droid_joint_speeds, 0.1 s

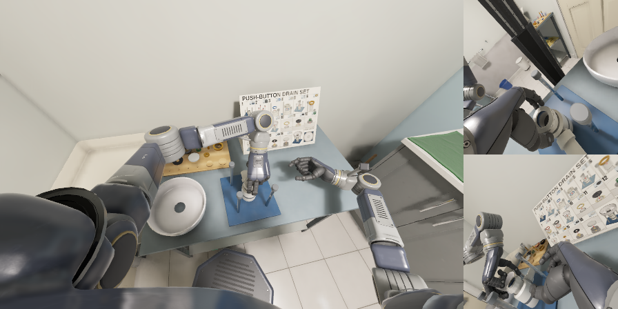R joints 57 38 -63 62 118 -82 -11, 477 -150 151, -42 90 -14, 90 43 0, 28, tips 15 17 124, 15 76 125, 7 44 74, -10 40 66, -22 39 59. L joints 9 71 -81 66 104 -104 -109, 400 10 131, 0 0 -100, 98 19 0, 57, tips 16 -11 124, 24 -82 126, 7 -83 126, -10 -42 58, -22 -41 52. Torso joints 629. Base. Head 13 52. Camera 108 16 664, 60 14 -79, 23 -97 0

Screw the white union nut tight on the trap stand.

[0.01, 0.00, 0.00, 0.01, 0.00, 0.00, 0.00, 0.72, 0.000, 0.000, 0.000, 0.000, 0.000, 0.000, 0.000, 0.000, 0.000, 0.000, 0.000, 0.000, 0.000, 0.000, 0.000, 0.75, -0.33, 0.17, 0.73, -0.15, 0.87, 1.70, 0.36, 0.000, 0.000, 0.000, 0.000, 0.000, 0.000, 0.000, 0.000, 0.000, 0.000, 0.010, 0.030, 0.010, 0.020, 0.010, 0.000, 0.000, 0.000, 0.00, 0.00, 0.00]
